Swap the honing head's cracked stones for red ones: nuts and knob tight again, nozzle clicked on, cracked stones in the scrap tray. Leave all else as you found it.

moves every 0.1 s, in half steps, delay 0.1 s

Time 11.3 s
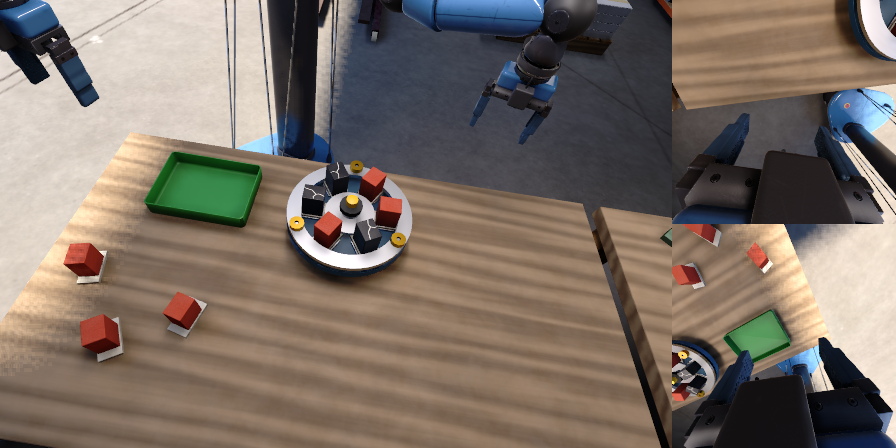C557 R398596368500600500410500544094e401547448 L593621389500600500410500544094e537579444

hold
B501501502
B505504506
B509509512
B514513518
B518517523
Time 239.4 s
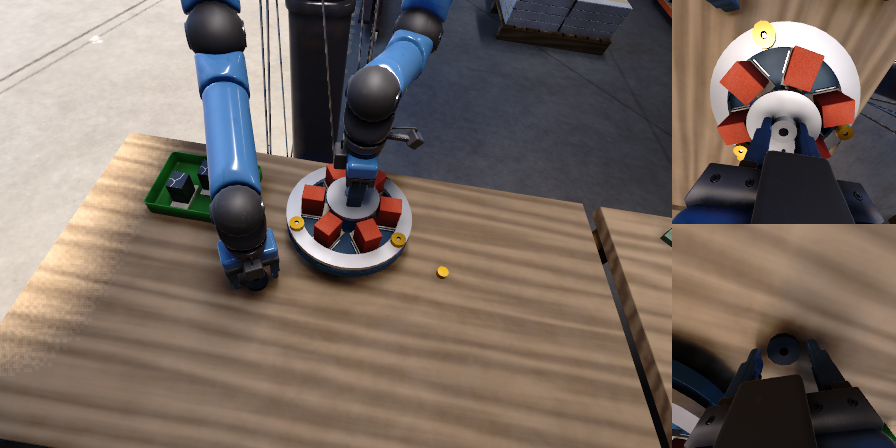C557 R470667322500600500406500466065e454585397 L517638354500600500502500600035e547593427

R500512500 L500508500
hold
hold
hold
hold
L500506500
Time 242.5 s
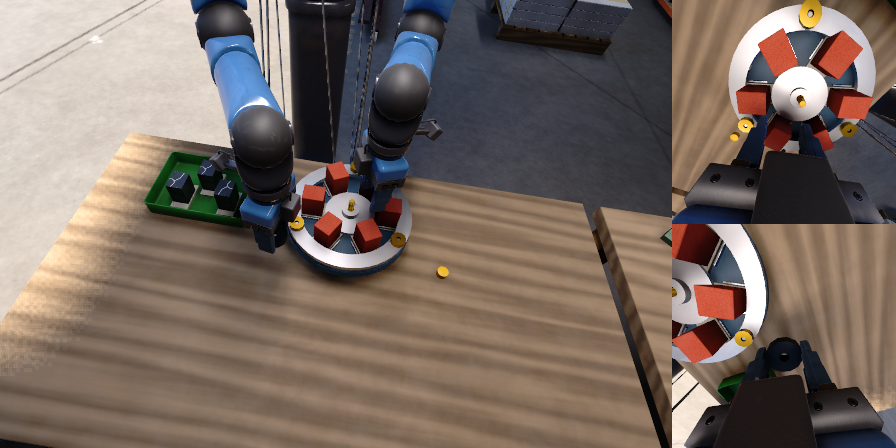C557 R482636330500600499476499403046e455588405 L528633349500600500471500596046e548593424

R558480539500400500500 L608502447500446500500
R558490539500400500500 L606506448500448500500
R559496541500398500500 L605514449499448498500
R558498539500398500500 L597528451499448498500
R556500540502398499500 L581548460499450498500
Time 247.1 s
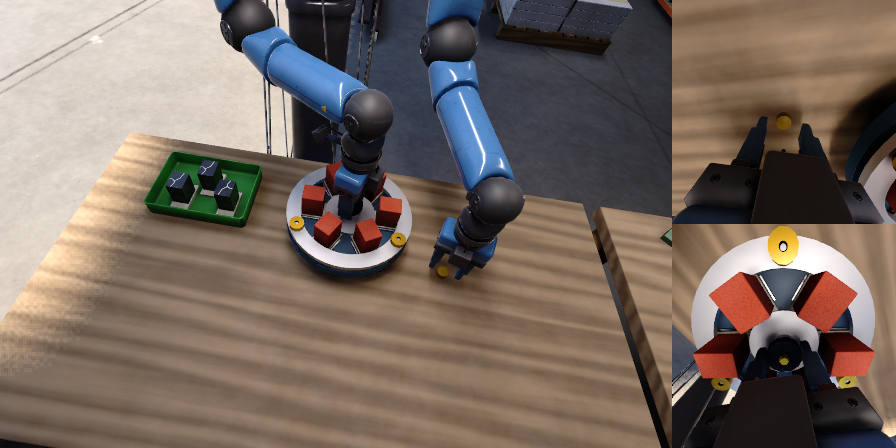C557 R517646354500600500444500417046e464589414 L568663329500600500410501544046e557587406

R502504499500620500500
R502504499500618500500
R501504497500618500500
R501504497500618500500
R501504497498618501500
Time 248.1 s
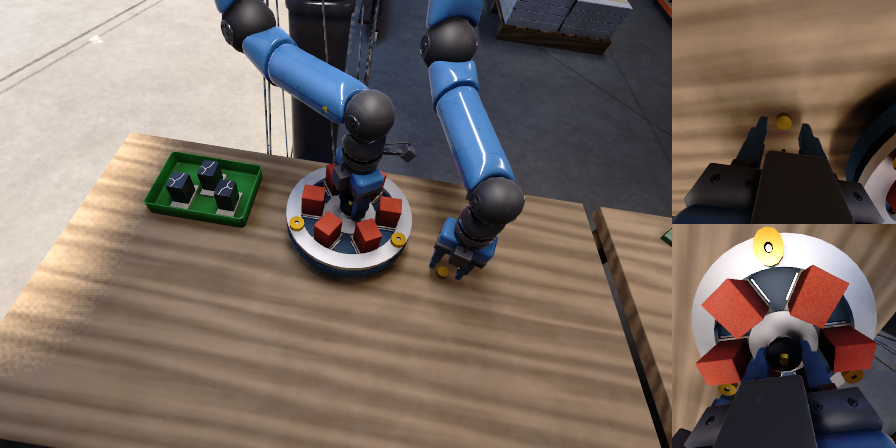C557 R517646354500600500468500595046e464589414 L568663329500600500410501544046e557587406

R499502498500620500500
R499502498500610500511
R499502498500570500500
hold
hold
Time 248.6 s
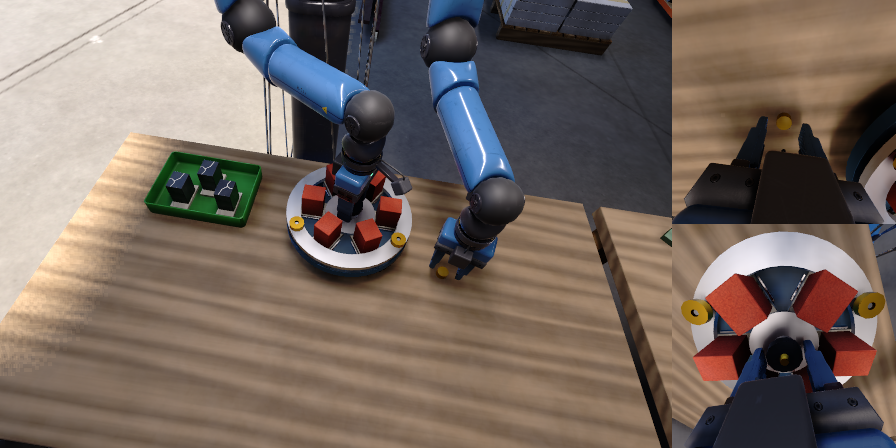C557 R517647354500600500551500586057e464589414 L568663329500600500410500544046e557587406

hold
hold
R501498502500454500500
R501498502500406500500
R501498502500388500500
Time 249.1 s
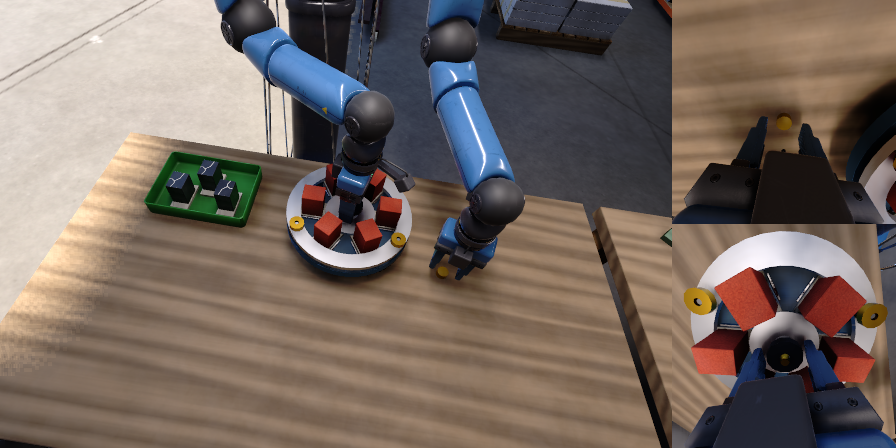C557 R517647354500600500529500596057e464589414 L568663329500600500410500544046e557587406

R500500500500386500500
R500500500500386500500
R500500500500388500500
R500500500500388500500
R500500500500388500500
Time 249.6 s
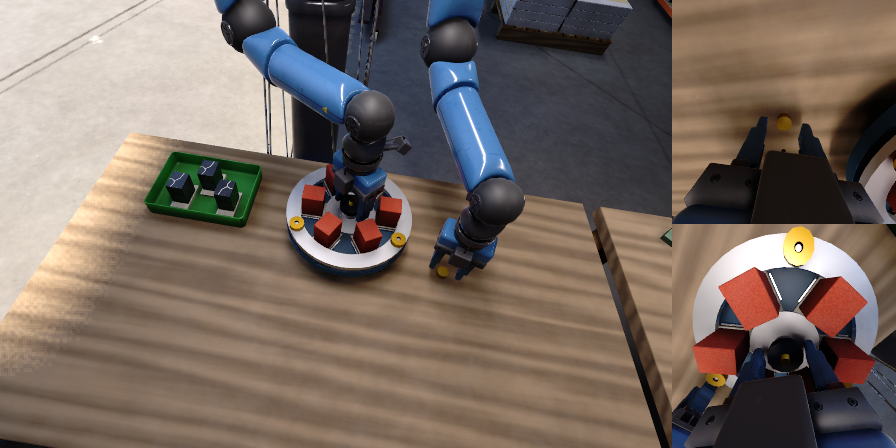C557 R517647354500600500430500572057e464589414 L568663329500600500410500544046e557587406

R500498500500386500500
R500498500500386500500
R500500500500386500500
R498500501500388500500
R498500501500388500500
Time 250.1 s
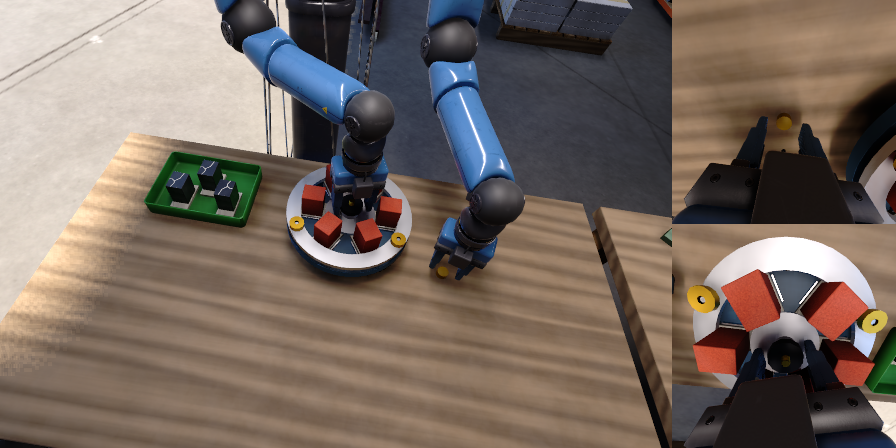C557 R517647354500600500404500473057e464589414 L568663329500600500410500544046e557587406

R500498500500386500500
R500498500500386500500
R500500500500388500500
R500500500500388500500
R500500500500388500500
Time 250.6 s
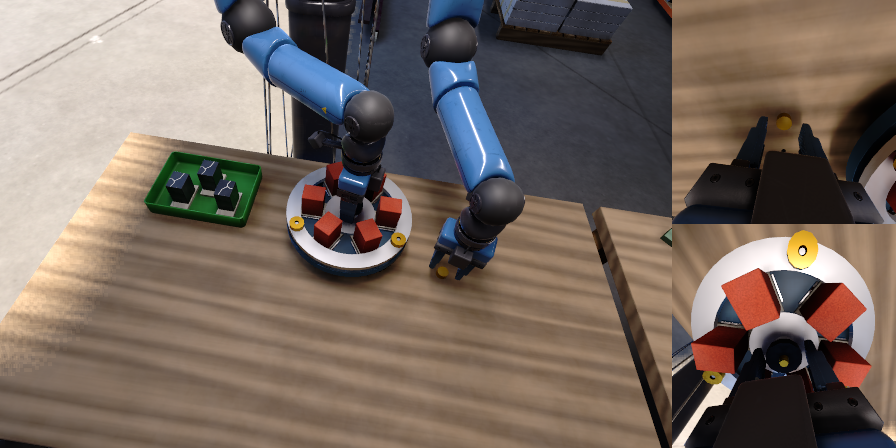C557 R517647354500600500478500403057e464589414 L568663329500600500410500544046e557587406

R500498500500386500500
R500498500500386500500
R500500500500388500500
R500500500500396500477
R500498500499434498500
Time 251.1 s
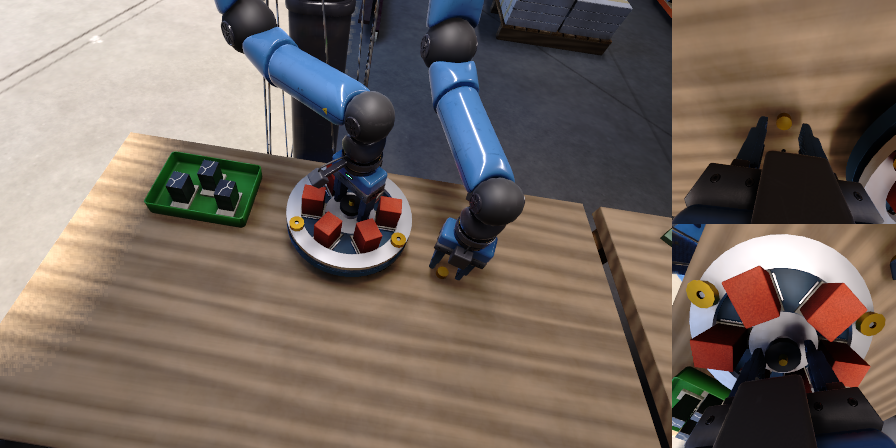C557 R517647354500600501574501433057e465589414 L568663329500600500410500544046e557587406

hold
hold
R502500499500500500500
hold
R502500499499508498500
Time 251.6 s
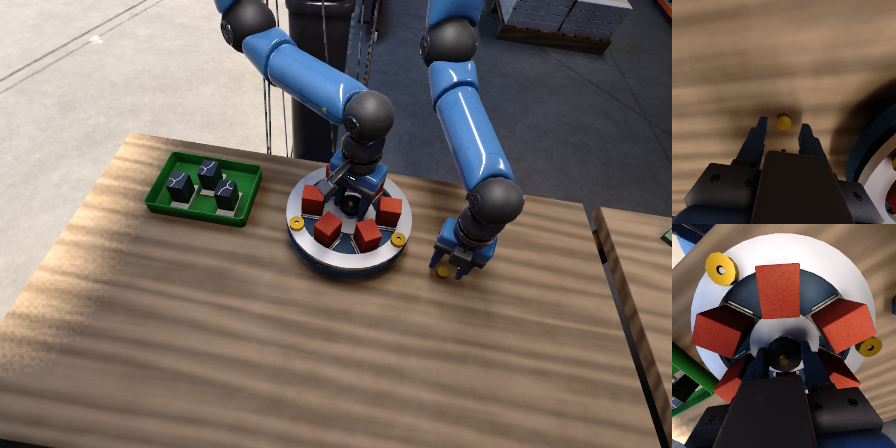C557 R517646354500600501586500449045e464589414 L568663329500600500410501544046e557587406

R502500499500548500500
R502500499498590501500
R502500499498610501500
R502500499500614500500
R504500498500616500500
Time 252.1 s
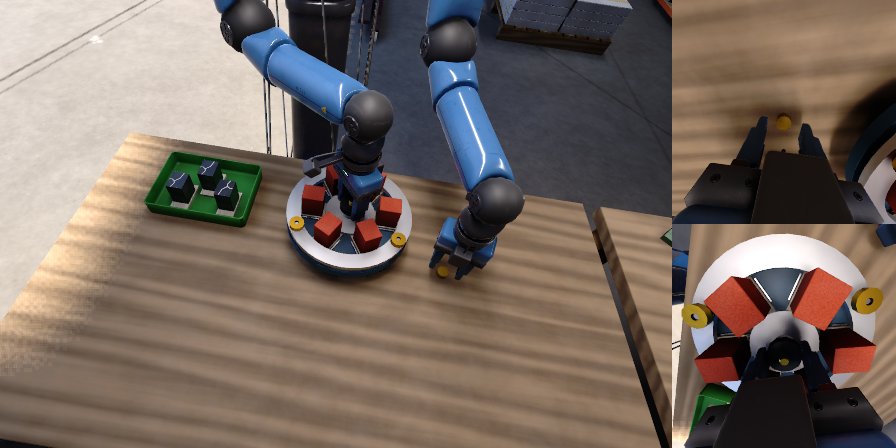C557 R517646354500600501536500407045e464589414 L568663329500600500410501544046e557587406

R504500498498616501500
R504500498498614501500
R504500498500614500500
R504500498500614500500
R503500496500616500500
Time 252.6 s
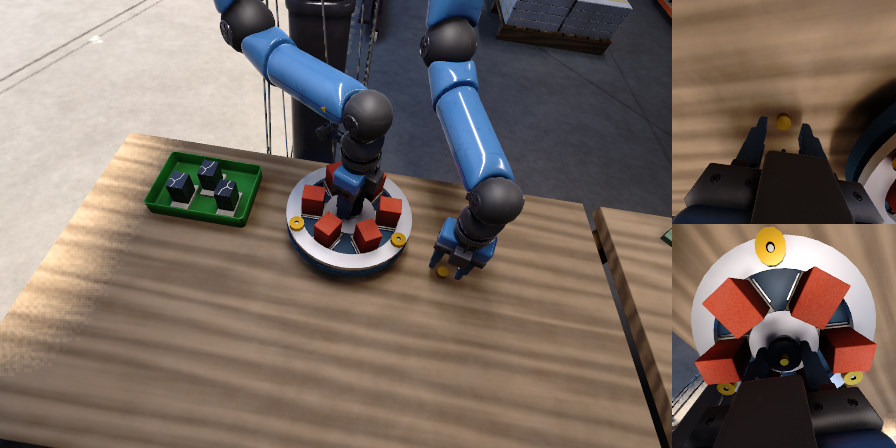C557 R517646354500600500436500423045e464589414 L568663329500600500410501544046e557587406

R503500496500616500500
R503500496500614500500
R503500496500614500500
R503500496500616500500
R501500497500616500500
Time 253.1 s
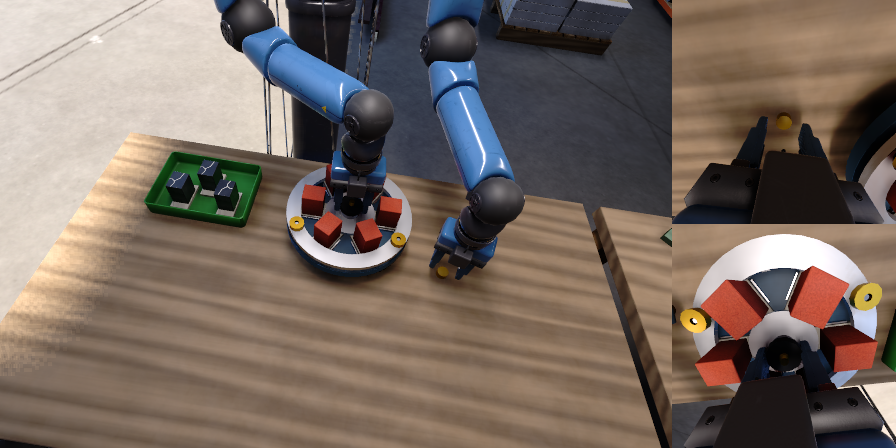C557 R517647354500600500402500520045e464589414 L568663329500600500410501544046e557587406

R501500497500614500500
R501500497500614500500
R501500497500616500500
R501500497500616500500
R501500497500616500500
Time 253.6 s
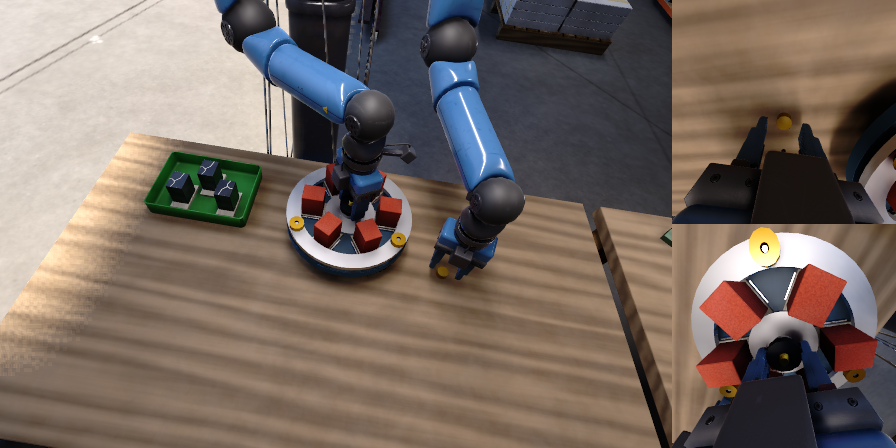C557 R517647354500600500471500596045e464589414 L568663329500600500410500544046e557587406

R499500498500616500500
R499500498500606500512
R499500498500566500500
R499500498500524500500
hold
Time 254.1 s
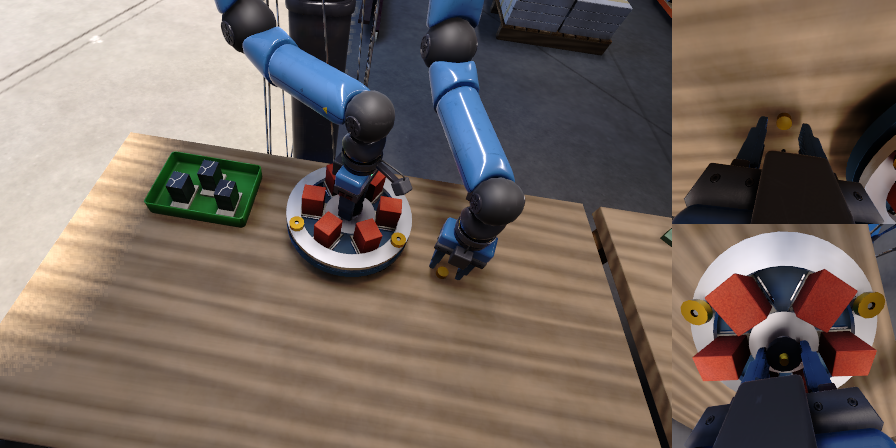C557 R517647354500600500551500586045e464589414 L568663329500600500410500544046e557587406

R500500500
hold
hold
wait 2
R498500501500452500500
R498500501500404500500
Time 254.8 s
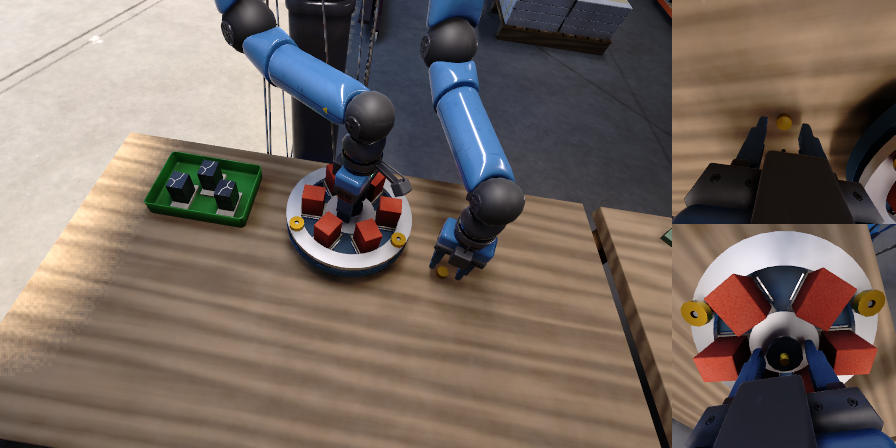C557 R517647354500600500551500586057e464589414 L568663329500600500410500544046e557587406

R500500500500388500500
R500498500500388500500
R500498500500388500500
R500500500500386500500
R500500500500386500500
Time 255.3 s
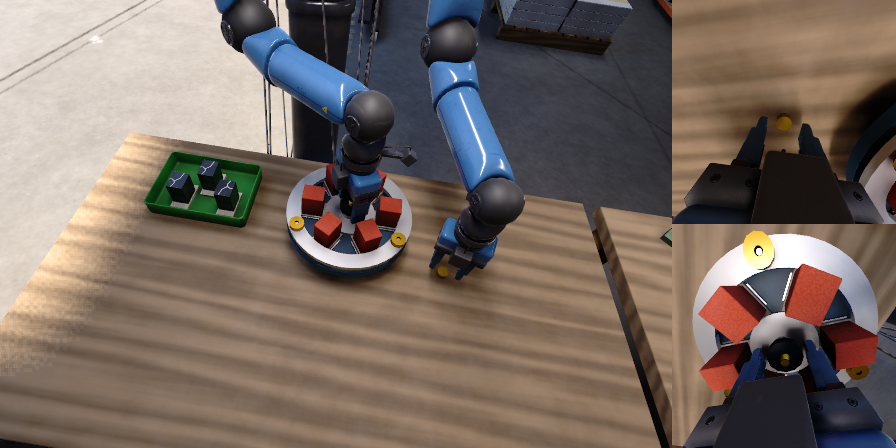C557 R517647354500600500456500590057e464589414 L568663329500600500410500544046e557587406

R500500500500388500500
R500500500500388500500
R500500500500386500500
R498500501500388500500
R498498501501388502500
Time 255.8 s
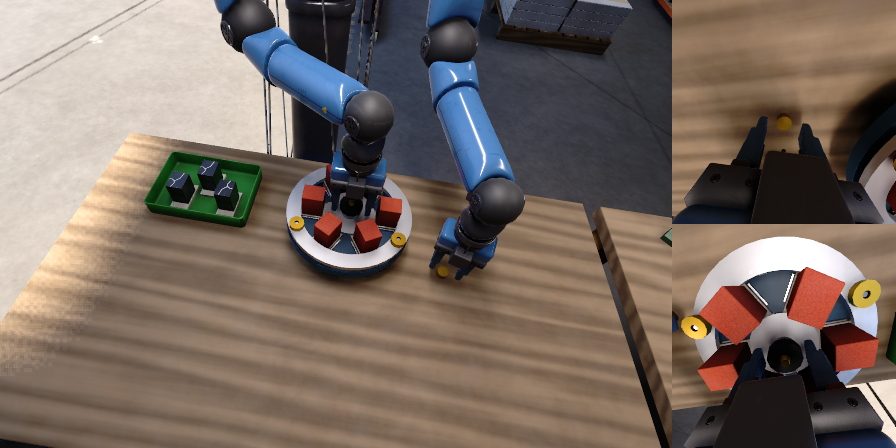C557 R517647354500600500400500504057e464589414 L568663329500600500410500544046e557587406

R500498500501386502500
R503500501500386500500
R501500502500388500500
R500500500500388500500
R500500500500386500500
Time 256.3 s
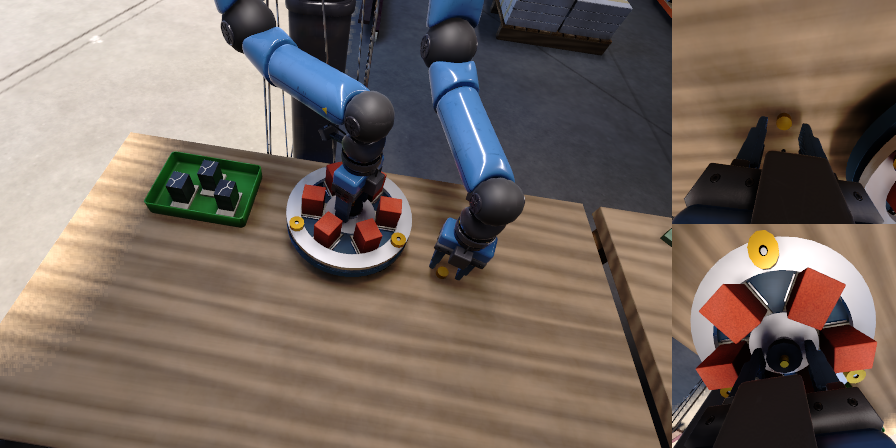C557 R517647354500600500448500415057e464589414 L568663329500600500410500544046e557587406

R500498500500386500500
R500498500500388500500
R500500500500388500500
R500500500500388500500
R498500501500394500477
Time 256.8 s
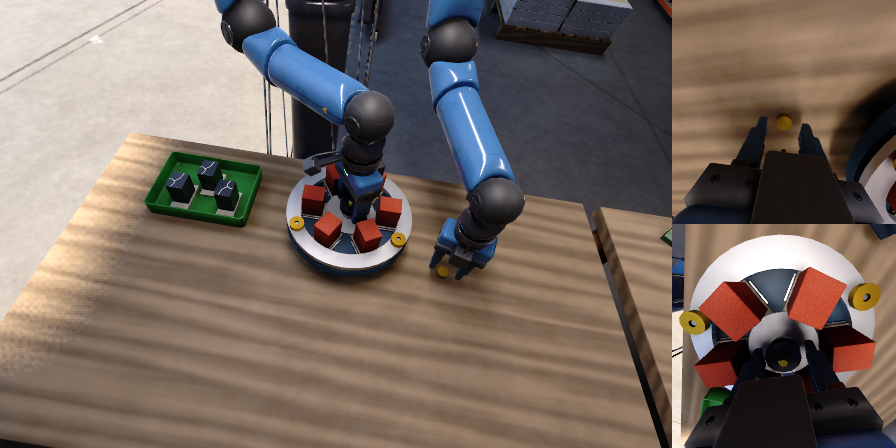C557 R517647354500600500550500413057e464589414 L568663329500600500410500544046e557587406

R498500501500434500500
hold
R500498500
R502498499500500500500
hold
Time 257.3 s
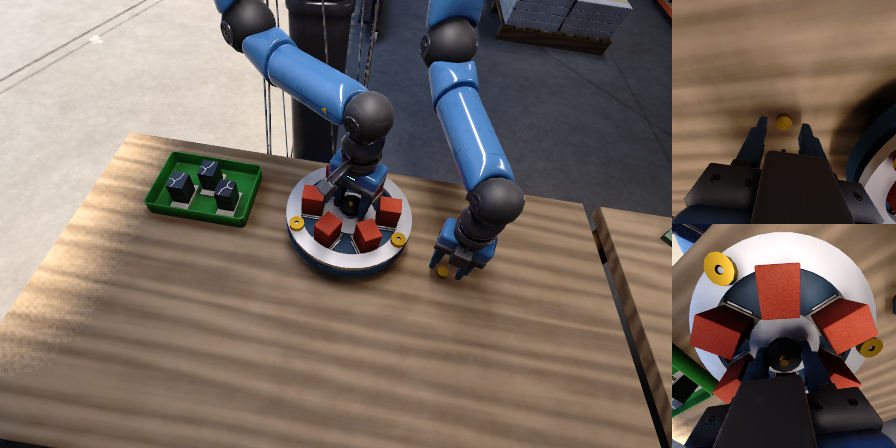C557 R517647354500600500586500449045e464589414 L568663329500600500410500544046e557587406

R502498499500508500500
R502498499500548500500
R502498499500590500500
R502498499500610500500
R502498499500614500500
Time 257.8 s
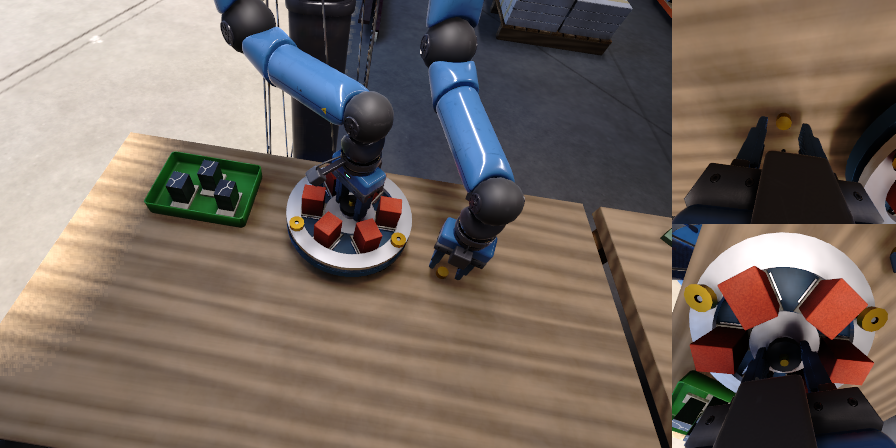C557 R517647354500600500555500416045e464589414 L568663329500600500410501544046e557587406

R502498499500614500500
R502498499500614500500
R502498499500614500500
R502498499500616500500
R501498497500616500500
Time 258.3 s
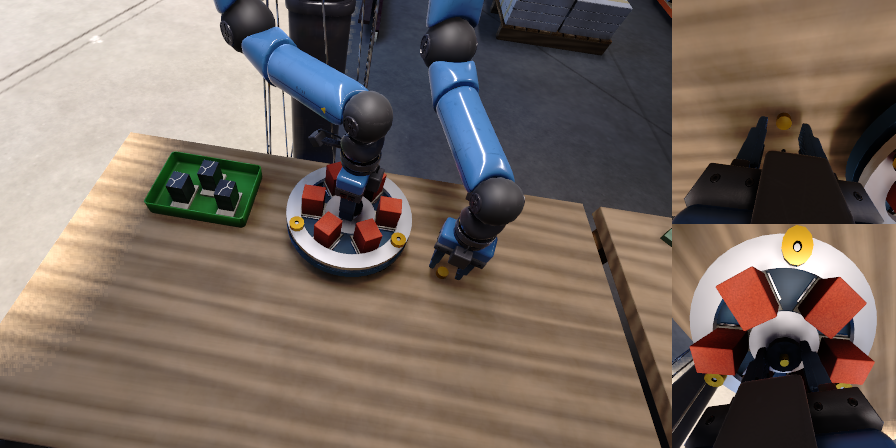C557 R517647354500600500453500412045e464589414 L568663329500600500410501544046e557587406

R503498496500614500500
R503498496500614500500
R501498497500614500500
R501498497500614500500
R501498497500616500500
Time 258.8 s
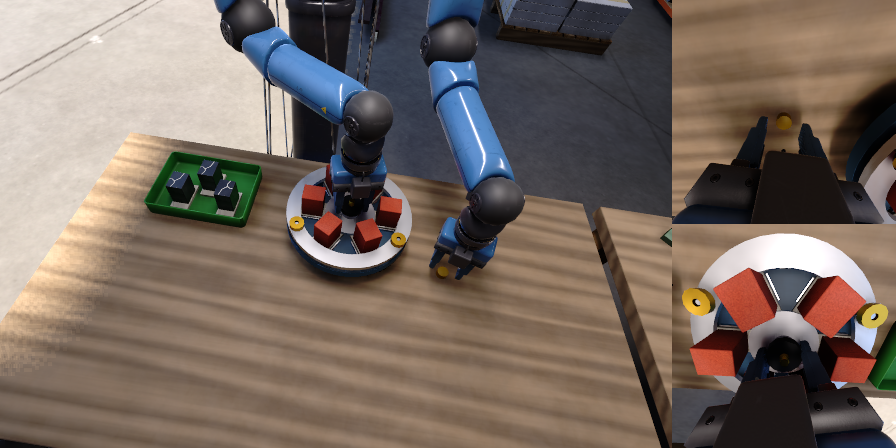C557 R517647354500600500400500498045e464589414 L568663329500600500410500544046e557587406

R501498497500616500500
R500498496500614500500
R500498496500614500500
R498498496500614500500
R499498498500614500500 L500500500
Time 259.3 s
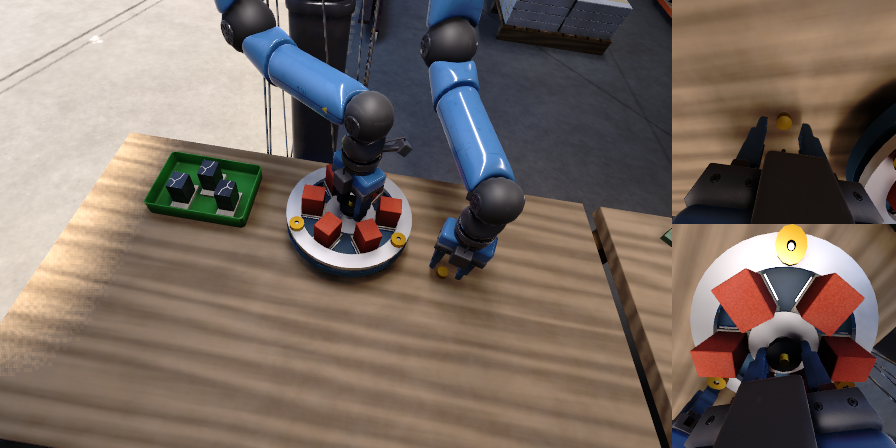C557 R517647354500600500451500587045e464589414 L568663329500600500410500544046e557587406

R499498498500616500500
R499498498500616500500
R499498498500606500512
R499498498500566500500
R499498498500524500500
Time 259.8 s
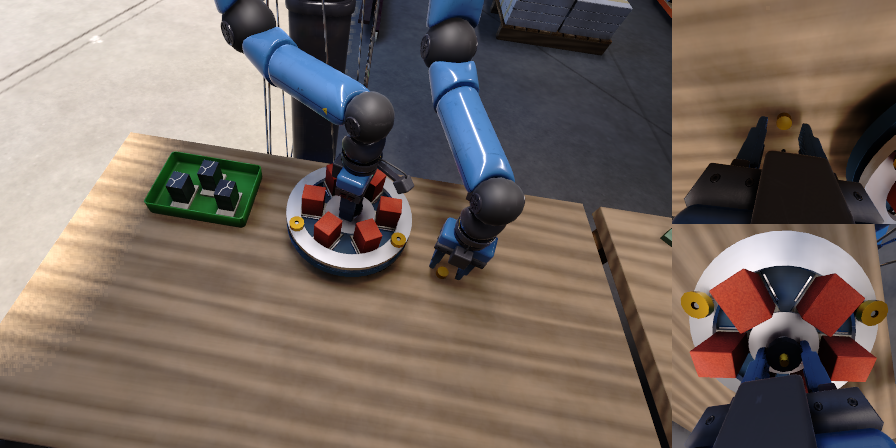C557 R517647354500600500547500588045e464589414 L568663329500600500410500544046e557587406

hold
hold
hold
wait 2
R499500503500450500500
R499500503500402500500
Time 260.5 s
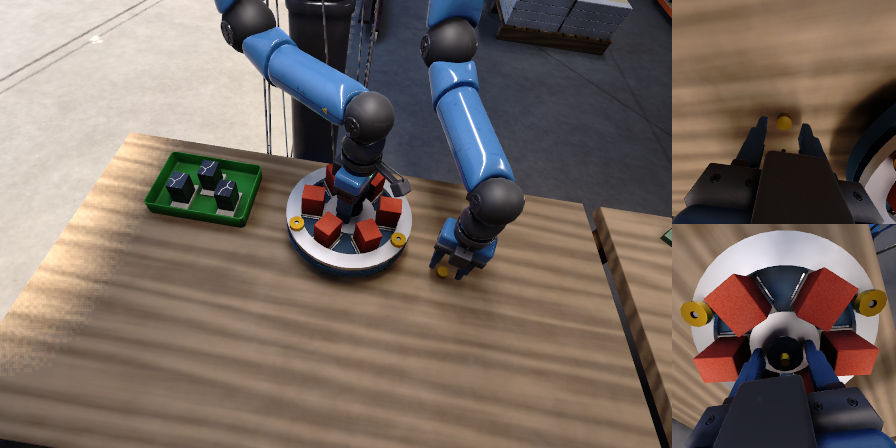C557 R517647354500600500551500586057e464589414 L568663329500600500410500544046e557587406

R501500502500386500500
R500500500500386500500
R500500500500386500500
R500500500500386500500
R500500500500384500500
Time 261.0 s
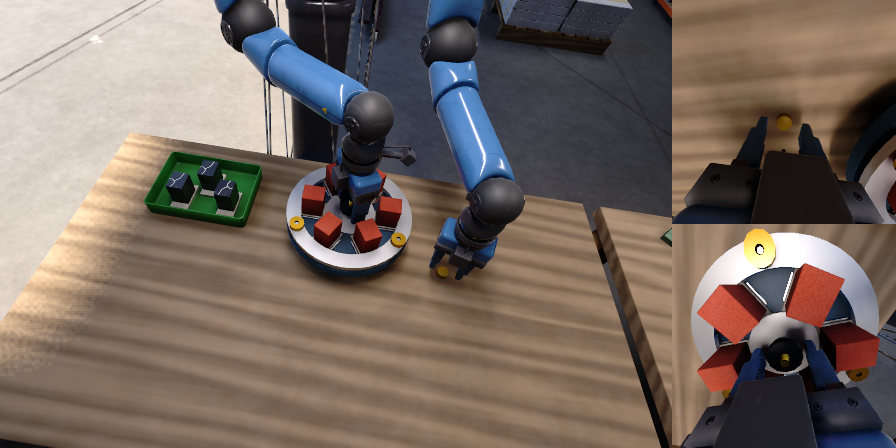C557 R517647354500600500455500589057e464589414 L568663329500600500410500544046e557587406

R498500501500384500500
R498500501500384500500
R500498500500386500500
R500498500500386500500
R500500500500384500500
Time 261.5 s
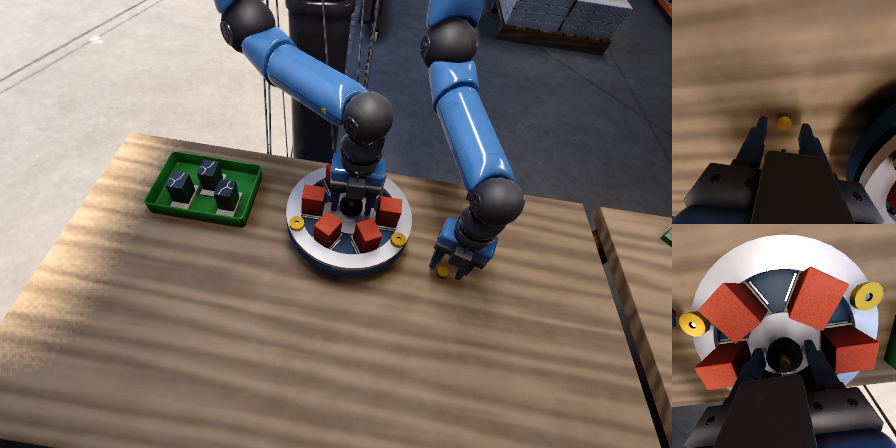C557 R517647354500600500400500501057e464589414 L568663329500600500410500544046e557587406

R500500500500384500500
R500500500500384500500
R501498502498386501500
R501498502498386501500
R500500500500384500500
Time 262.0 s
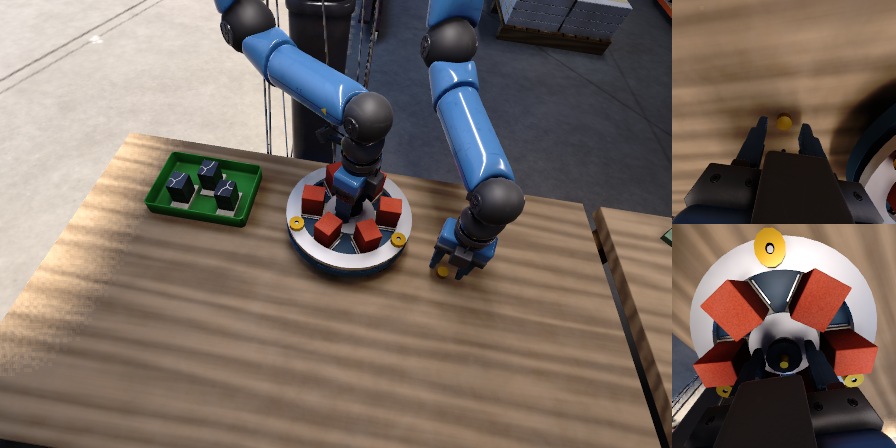C557 R517647354500600500453500412057e464589414 L568663329500600500410500544046e557587406

R500500500500386500500
R500500500500386500500
R498500501500384500500
R500498500500384500500
R500498500500386500500
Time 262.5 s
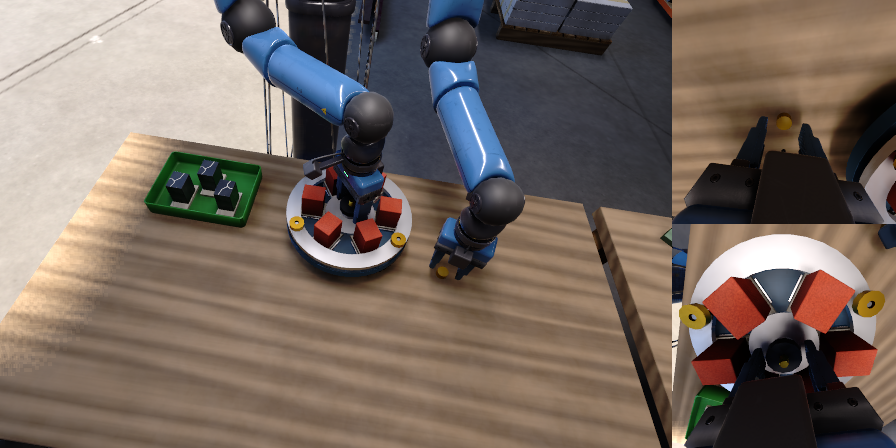C557 R517647354500600500557500418057e464589414 L568663329500600500410500544046e557587406

R500500500498384501500
R500500500498392501477
R501500502500434500500
hold
R498500501500496500500
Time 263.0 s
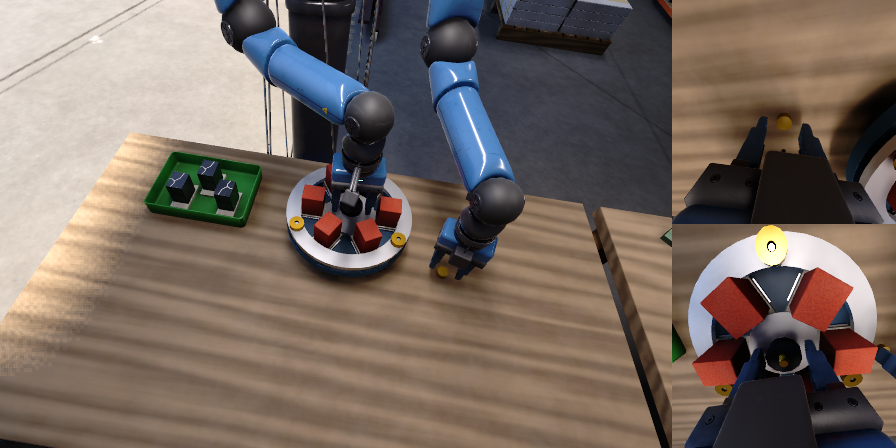C557 R517647354500600500600500497057e464589414 L568663329500600500410500544046e557587406

hold
hold
R500498500500510500500
R500500500500550500500 L501506502
R500500500500592500500 L500516504501500502500
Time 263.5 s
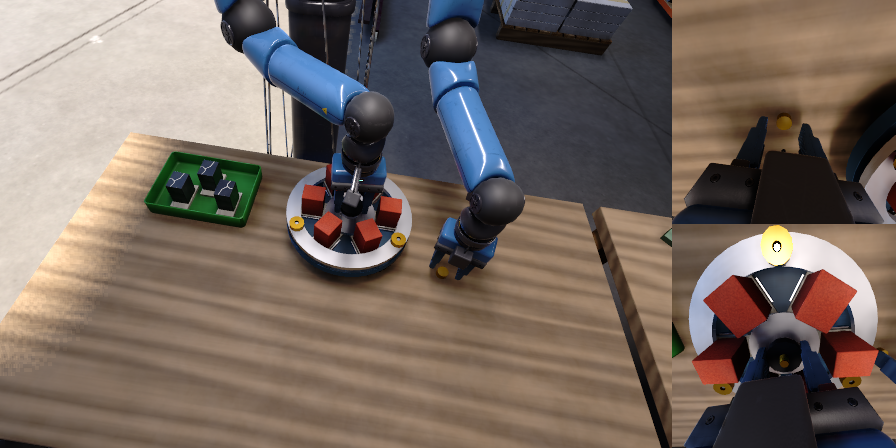C557 R517647354500600500600500496045e464589414 L568663329500600500410500544046e557587406

R500500500500612500500 L500524504
R500500500500616500500 L500526500
R500500500500616500500 L500520500
R500500500500616500500 L500512500
R500500500500616500500
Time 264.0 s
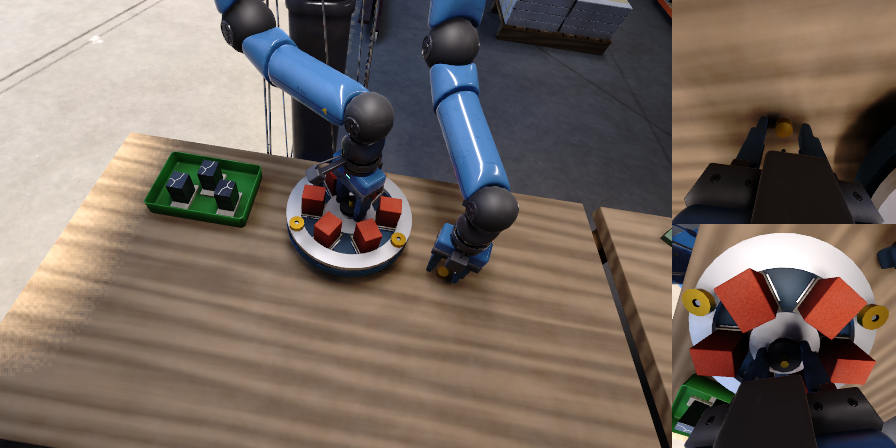C557 R517647354500600500552500414045e464589414 L569669329500600500410499544046e558587405

R500500500500616500500
R500500500500616500500
R502500499500616500500
R502500499498616501500
R500498500498616501500
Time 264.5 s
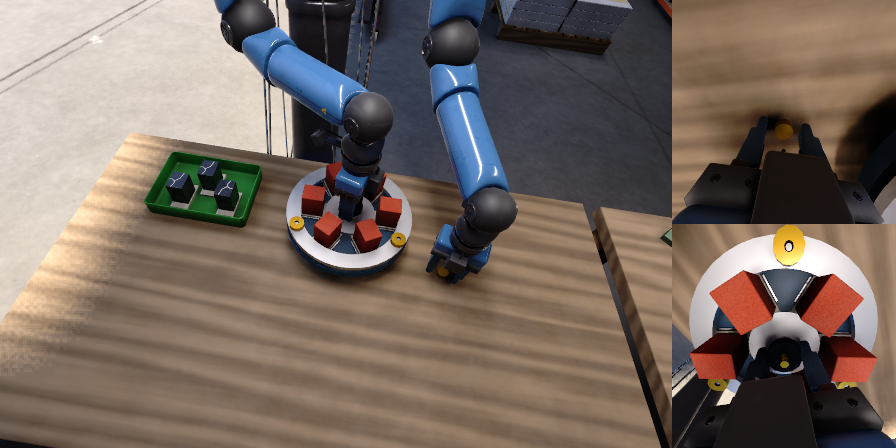C557 R517647354500600500447500415045e464589414 L569669329500600500410500544046e558587405

R500498500500616500500
R500498500500616500500 L500500500
R500498500500616500500
R500498500500616500500
R500498500500616500500
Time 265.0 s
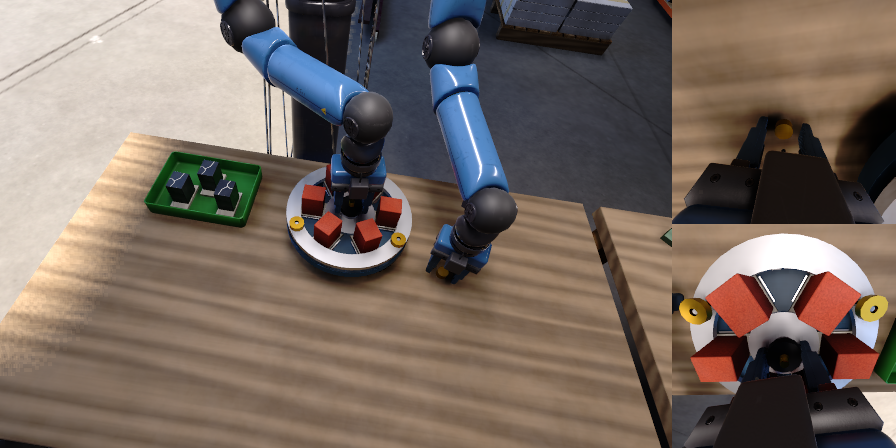C557 R517647354500600500400500509045e464589414 L569670329500600500410500544046e558587405

R500498500500616500500
R500498500500616500500
R500498500500616500500
R500498500500618500500
R500498500500612500500
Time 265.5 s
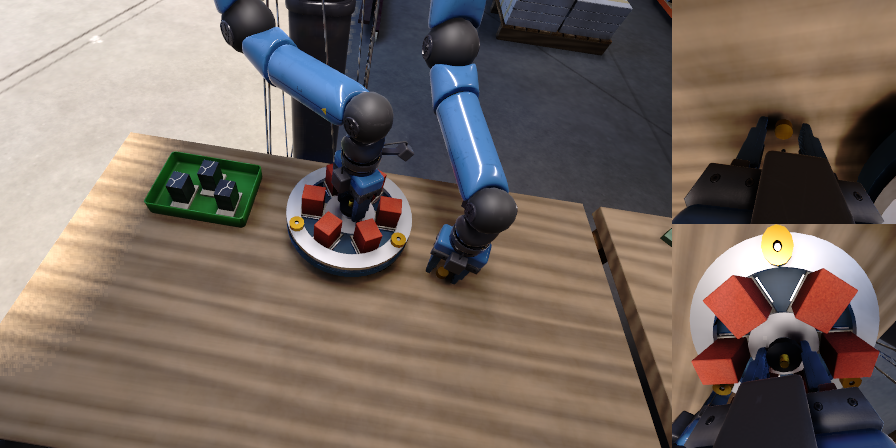C557 R517647354500600500460500592045e464589414 L569670329500600500410500544046e558587405

R500498500500574500500
R500500500500534500500
hold
hold
R500500500500506500510 L500500500500500500466
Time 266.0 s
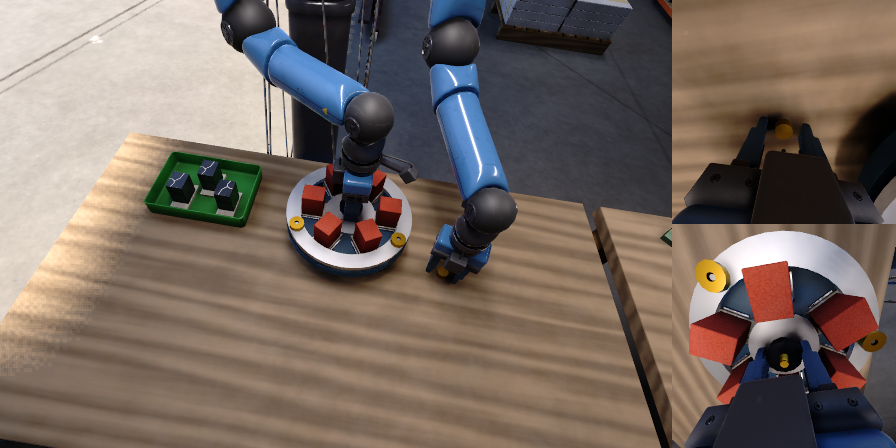C557 R517647354500600500511500599046e464589414 L569669329500600500410500544046e558587405

hold
hold
hold
hold
hold
R498496501 L500498500500500500490
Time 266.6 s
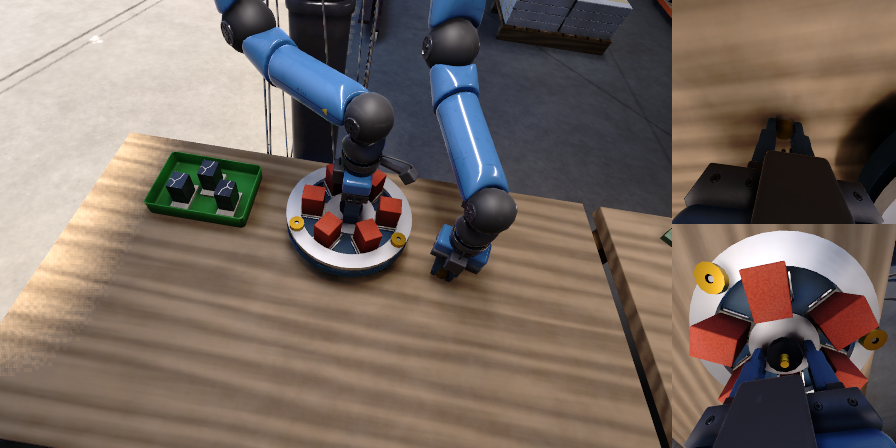C557 R517648354500600500513500599056e464589414 L569670329500600500410500544023e558587405

R498488501 L500488500500500500490
R500478500 L500476500500500500490
R500468500 L499460503
R500462500 L498446501
R500460500 L500434500
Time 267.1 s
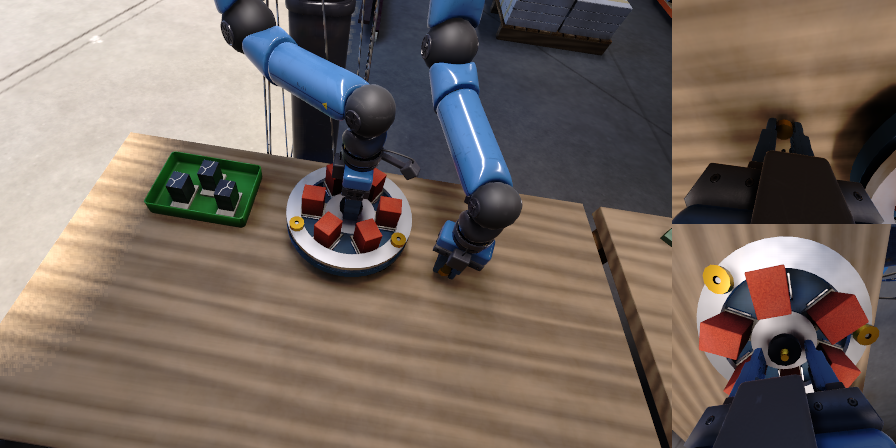C557 R517643354500600500513500599056e464589414 L569664329500600500410500544023e558587406

R500464500 L498426501500502500500
R493472495500492500500 L491424505500512500500
R482480487500482500500 L479424512500522500500
R464486476500470500500 L459430520500536500500
R447492465500460500500 L438438529502548499500
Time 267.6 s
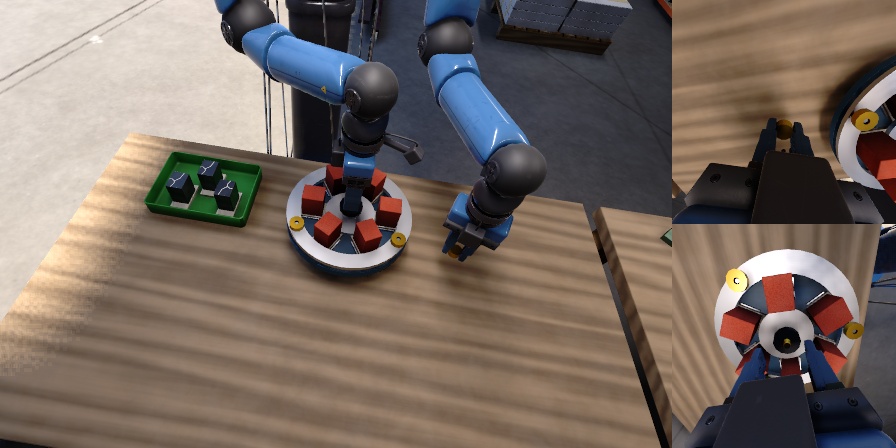C557 R515635353500600500507500600056e464589413 L566645330500600499414500552023e557589410

R428498453500458500500 L415452540502554499500
R414500440500458500500 L399468549501554502500
R408502436500456500500 L392482553501554502500
R408504436498456501500 L392492553503554501500
R410504435499456503500 L395500551503554501500
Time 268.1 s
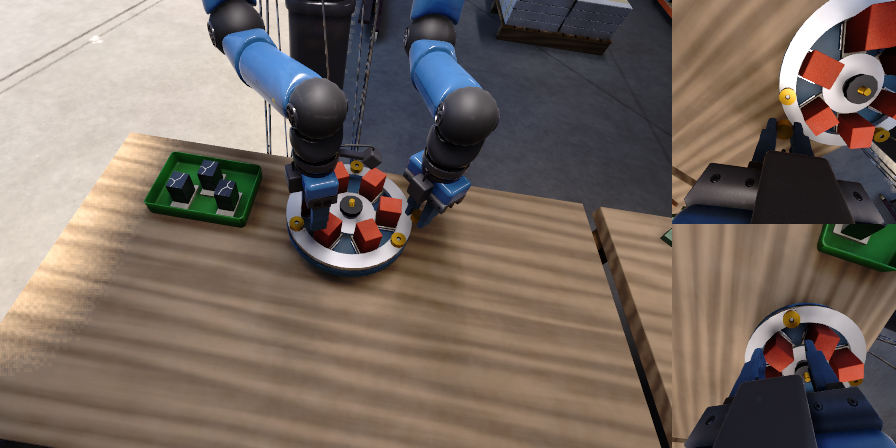C557 R495634339501600500468500595056e459589409 L543633341500600499448500585023e551592419

R411504437499456503500 L401504548501552502500
R424504448500460500500 L419508540501550502500
R441504459500464500500 L437510530500544500500
R461504471498474501500 L460510519500532500500
R477504483498484501500 L481510511501520502500
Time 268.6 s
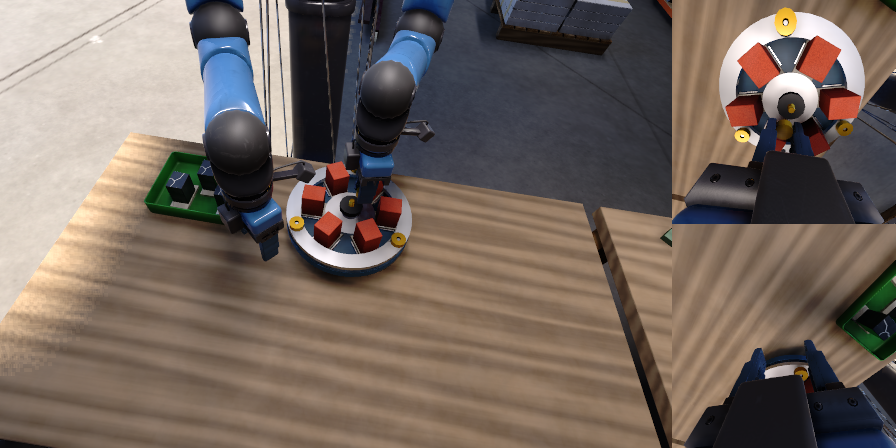C557 R473635324501600500434500575056e454587401 L520634353500600500492500600023e547593426

R490502494 L493510504
L498510501
L500508500498500501500
hold
hold
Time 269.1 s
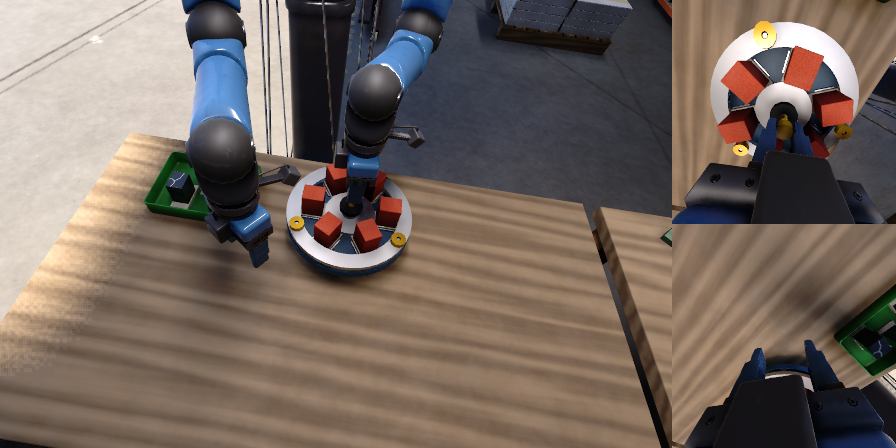C557 R470636322500600500429500571056e453586399 L517636354500600500501500600023e547593427

hold
hold
L501506502
L503512501
L502516499
L500516500
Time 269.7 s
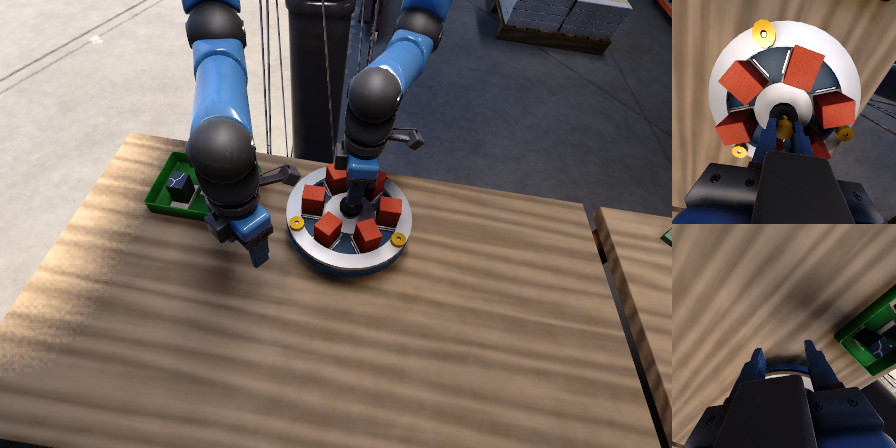C557 R470636322500600500429500571056e453586399 L517638354499600500501500600023e547593427

L500514500499500498500
L500512500
L498512501
L500512500
hold
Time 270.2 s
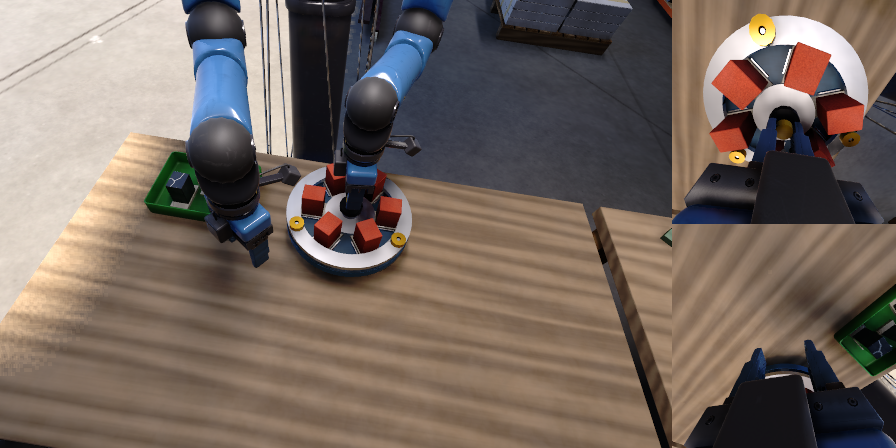C557 R470636322500600500429500571056e453586399 L517641354500600500501500600023e548593428

L500508500
hold
hold
L498514501
L498518501
L500522500
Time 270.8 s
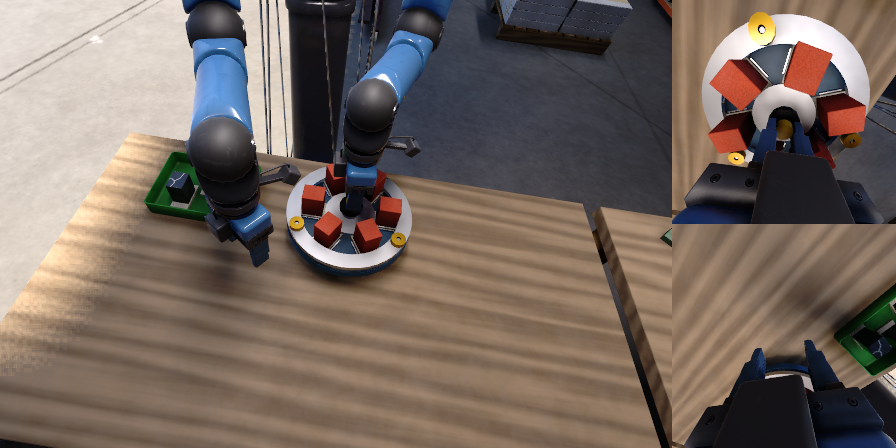C557 R470636322500600500429500571056e453586399 L517642354500600499501501600023e548593428

L500524500
L500524500
hold
hold
L498510501
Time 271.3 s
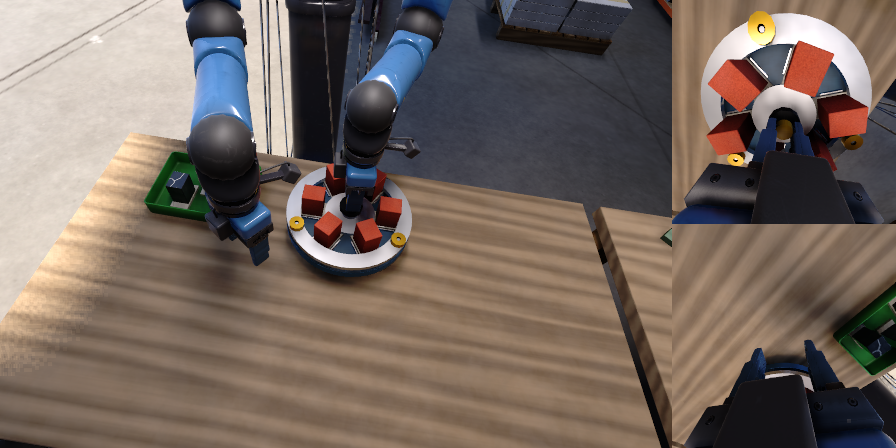C557 R470636322500600499429500571056e453586399 L517643354500600499501501600023e548593427

L498498501
L498494501
hold
hold
L498494501500502500515
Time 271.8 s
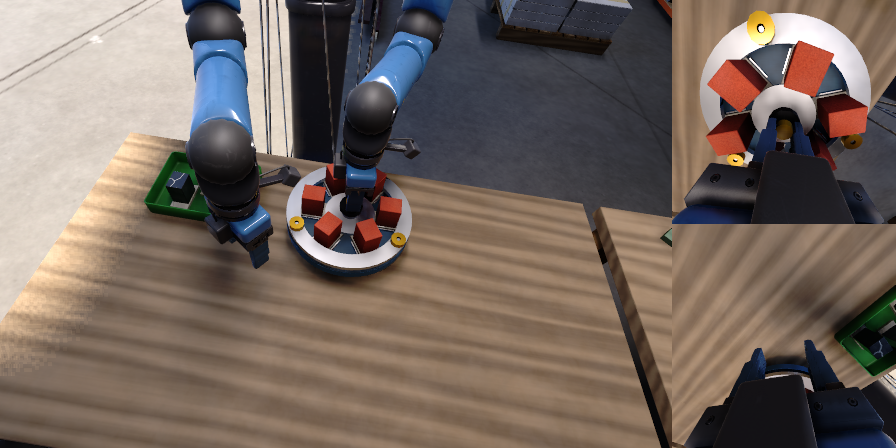C557 R470636321500600500429500571056e453586399 L517643354500600500501500600023e548593428

hold
hold
hold
hold
hold
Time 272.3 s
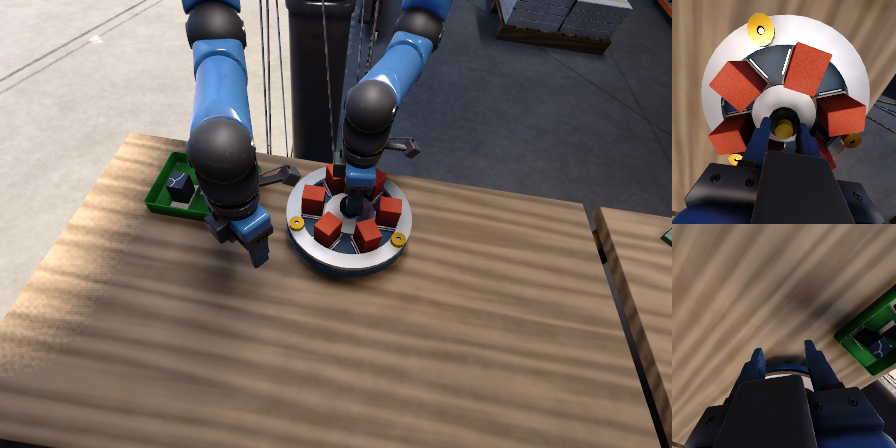C557 R470636322500600500429500571056e453586399 L517642354500600500502500600038e547593427

hold
L502490499
L502480499
L500474500
L501472502500498500500
